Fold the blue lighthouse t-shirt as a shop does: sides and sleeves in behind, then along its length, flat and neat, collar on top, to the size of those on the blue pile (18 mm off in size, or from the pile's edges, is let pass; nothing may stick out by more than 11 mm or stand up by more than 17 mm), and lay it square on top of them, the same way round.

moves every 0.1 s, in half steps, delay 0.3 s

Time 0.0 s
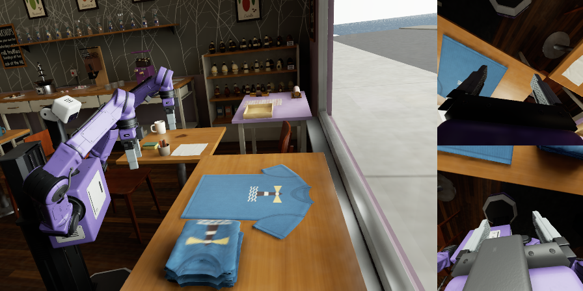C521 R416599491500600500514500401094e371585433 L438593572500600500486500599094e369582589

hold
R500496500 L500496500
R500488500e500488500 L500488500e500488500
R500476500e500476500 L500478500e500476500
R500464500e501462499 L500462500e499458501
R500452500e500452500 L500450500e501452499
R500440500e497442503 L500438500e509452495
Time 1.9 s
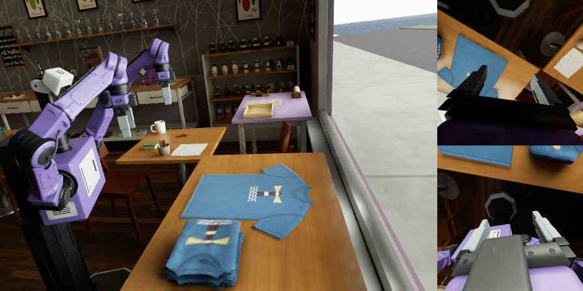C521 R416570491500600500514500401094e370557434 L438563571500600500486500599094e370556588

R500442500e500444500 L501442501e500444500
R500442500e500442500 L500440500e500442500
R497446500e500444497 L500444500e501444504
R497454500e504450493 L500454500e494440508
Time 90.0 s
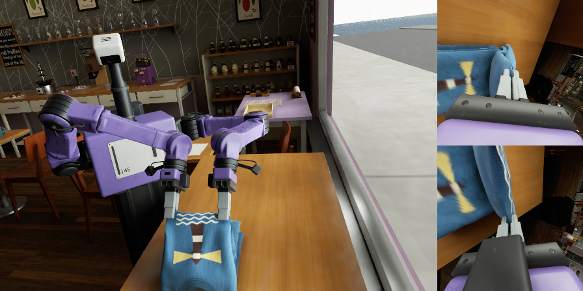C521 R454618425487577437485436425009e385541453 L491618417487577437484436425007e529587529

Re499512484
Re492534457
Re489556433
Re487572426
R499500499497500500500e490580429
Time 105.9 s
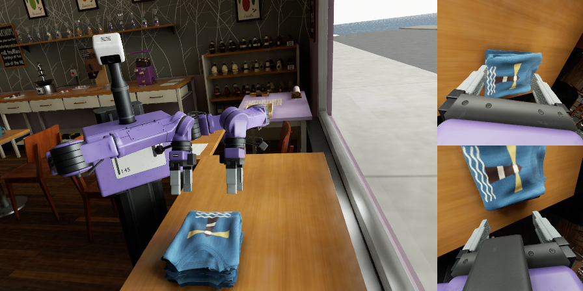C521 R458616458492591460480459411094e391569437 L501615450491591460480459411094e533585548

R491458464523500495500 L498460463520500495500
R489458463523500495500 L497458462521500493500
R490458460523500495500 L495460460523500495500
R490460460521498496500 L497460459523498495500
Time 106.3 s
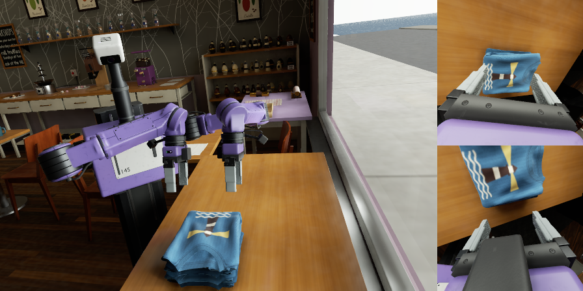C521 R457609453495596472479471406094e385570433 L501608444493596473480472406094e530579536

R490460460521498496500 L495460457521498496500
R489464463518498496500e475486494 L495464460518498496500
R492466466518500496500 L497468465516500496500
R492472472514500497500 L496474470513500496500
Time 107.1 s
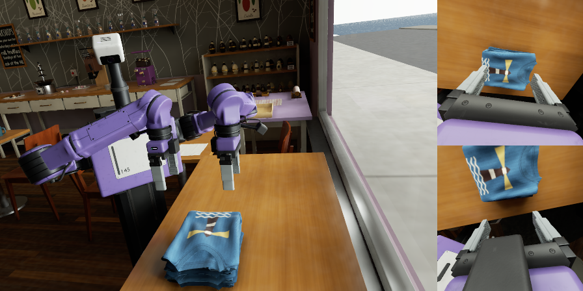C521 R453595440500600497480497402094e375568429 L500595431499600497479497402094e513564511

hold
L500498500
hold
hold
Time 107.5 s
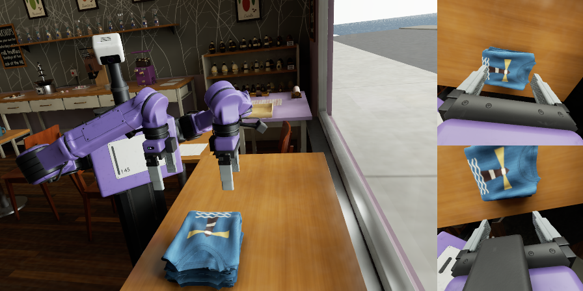C521 R453594438501600500480500402094e374568429 L500594429499600500479500402094e511563508

hold
R499504499500500500460 L500504497500500500460
R496508496500500500460 L503508494500500500460
R492514491500500500460 L505514487500500500460
R488520487500500500476 L506520483500500500475
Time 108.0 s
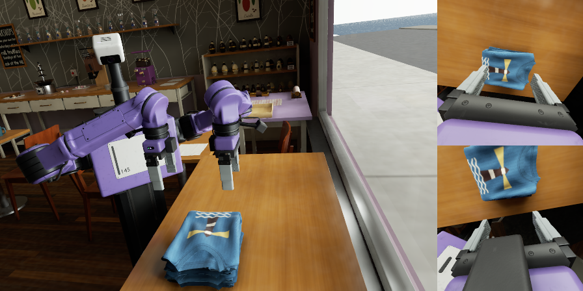C521 R453594438500600500480500402089e374567429 L500593428499600500479500402094e511563508

R482528481 L508530476
R479536478 L509536472e492530474
R476544475e475540482 L511544468e491534473
R477548473e475546482 L511548468
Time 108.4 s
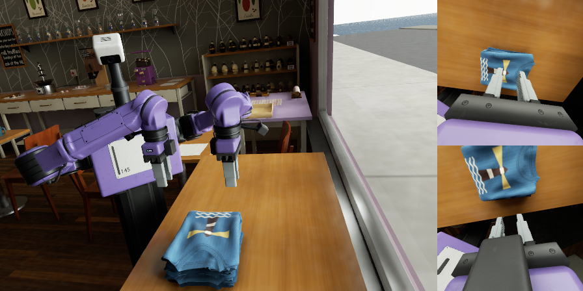C521 R451596436500600500480500402030e372570428 L500596426499600500480500402030e510565506

R477552473 L511552468
R476552475 L511552468
R478552477 L509554469
R481554480 L509554472
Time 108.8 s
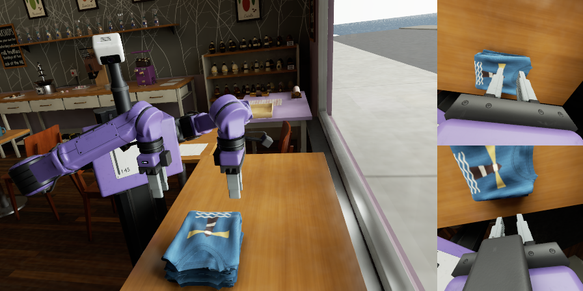C521 R448602433500600500480500402030e369575426 L502602422499600500479500402030e508569503

R483554480e478548491 L508554473
R485556481e479550492 L508554476
R485556481e480550494 L508556479
R486556486e482544495 L506556480
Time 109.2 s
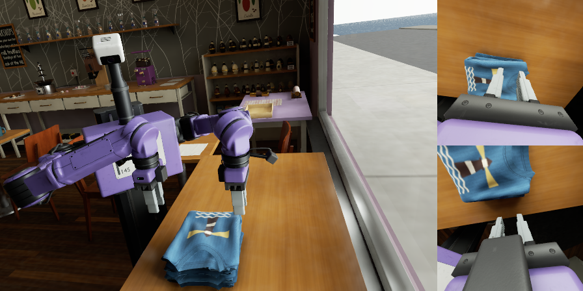C521 R444611429500600500480500402030e364582423 L504611417499600500479500402030e506574499

R488556487e484544498 L505556485e493522490
R492556489e486544500 L503556486e493530487
R493556490e490544501 L502556487
R495558491 L500560489
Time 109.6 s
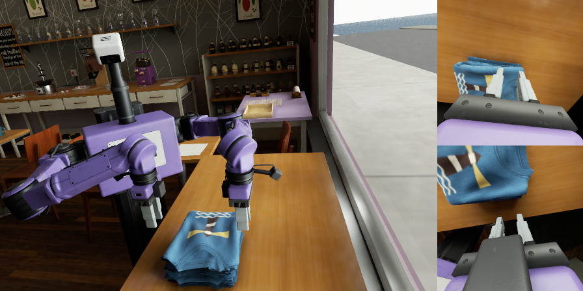C521 R442621426500600500480500402030e361590422 L505621413499600500479500402030e504578496

R496558493 L500558492
R497558494 L500558492
R497556494 L500556494
R497552497e493542507 L500552494
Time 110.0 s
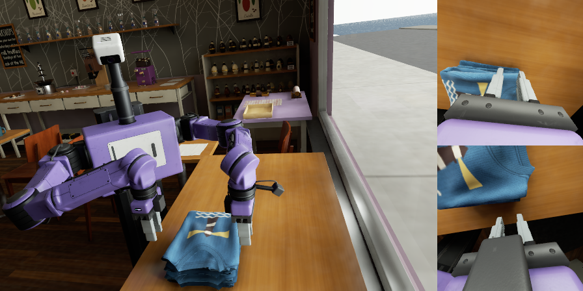C521 R441631424500600500480500402030e359597422 L505631410499600500479500402030e502583494

R497546497 L500546497
R499536499 L500536497
R500526500 L500526500
R500518500 L500518500
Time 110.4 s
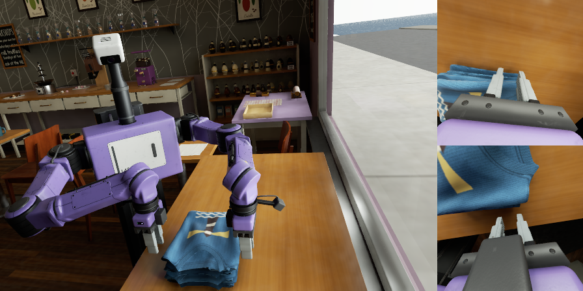C521 R440640423500600500480500402030e358603423 L505640409499600500479500402030e502587493

hold
hold
hold
R500500500
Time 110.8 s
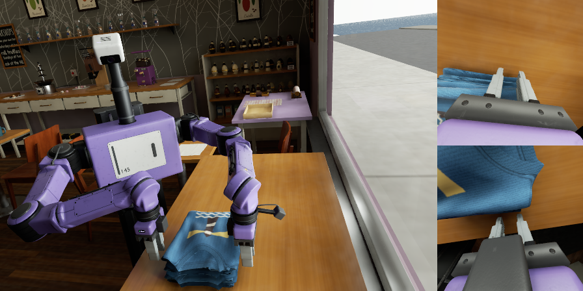C521 R440646423500600500480500402030e358607424 L505646409499600500479500402030e501589493

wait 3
R503500500 L499500501
R504500499 L496500501
R507500499 L491500503
R507498499 L490498501
R508498500 L489498503
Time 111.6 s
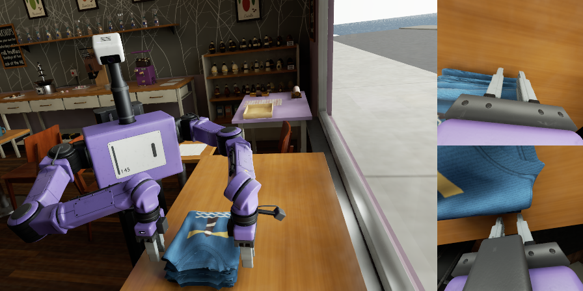C521 R440646422500600500480500402030e358608424 L505646409499600500479500402030e502590493

R510498499 L489498503
R510500499 L490500504
R510500499 L489500503
R510500499 L489500503
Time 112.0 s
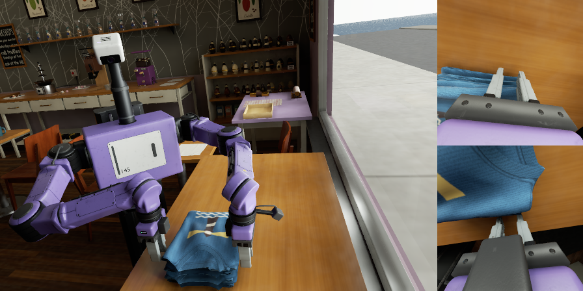C521 R441646422500600500480500402030e359608424 L504646409499600500479500402030e502589493

R509498497 L489498503
R509498497 L489498503
R509498497 L491498503
R508500500 L491500503
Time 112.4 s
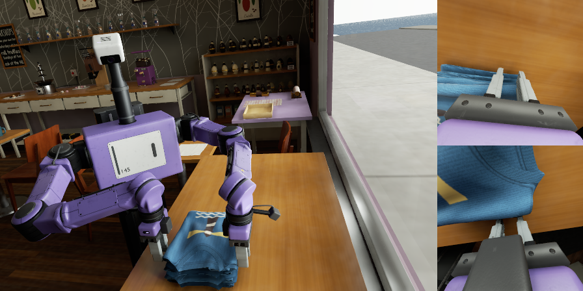C521 R443646422500600500480500402030e361607424 L502646410499600500479500402030e503589494

R507500499
L496500501
R504502499 L494500500e500510497
Le499506499
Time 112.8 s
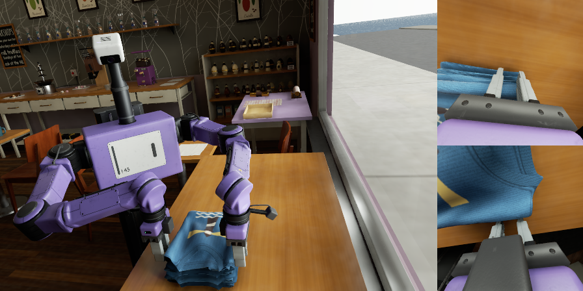C521 R444646421500600500480500402030e362607424 L500646410500600500480500402030e503589494

R503502500
L500502500500500500497
L500502500500500500490
hold
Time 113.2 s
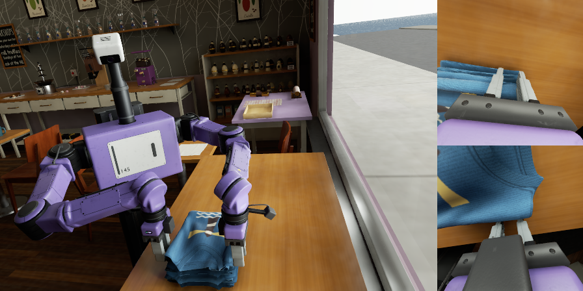C521 R445646421500600500480500402030e363607424 L499646410499600500479500402031e503590494

L501502499500500500510
hold
hold
L501500501500500500497
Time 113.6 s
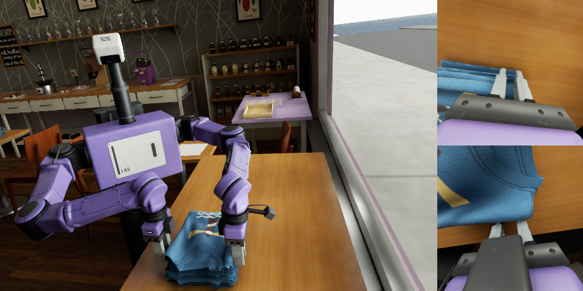C521 R445646421500600500480500402030e363607424 L499646410499600500479500402020e503589494

hold
hold
L500500500
hold
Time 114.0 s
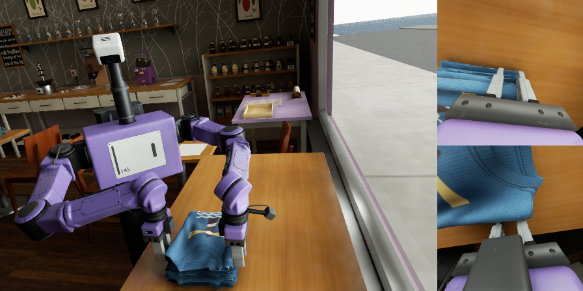C521 R445646421500600500480500402030e363607424 L500646410499600500479500402027e503589494

hold
R496500501 L504500499
R491500503 L509500497500500500503
R484500504e486508500 L516500496
R482500504 L518500496500500500497
R482498504 L518500496
R483496502 L517496498
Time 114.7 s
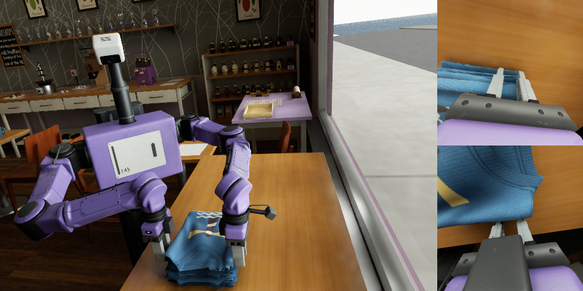C521 R444646422500600500480500402030e362607424 L500646410499600500479500402031e503589494

R486490503 L514490497
R489484503 L511484497
R493482501 L509482497
R496484501 L504482499500500500503
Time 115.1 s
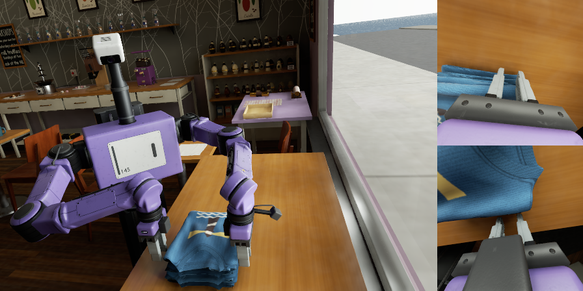C521 R442646422500600500480500402030e359608424 L503646409499600500479500402028e502590493

hold
hold
R500498500
hold
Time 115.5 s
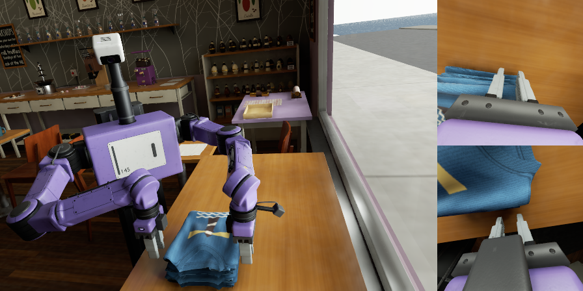C521 R440643422500600500480500402030e358606423 L505643409499600500479500402028e501588493

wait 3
R501494501500500500540 L501494501500500500540
R500488503500500500540 L501488501500500500540
R500476503500500500540 L501476504500500500540
R500466506500500500525 L500466506500500500525
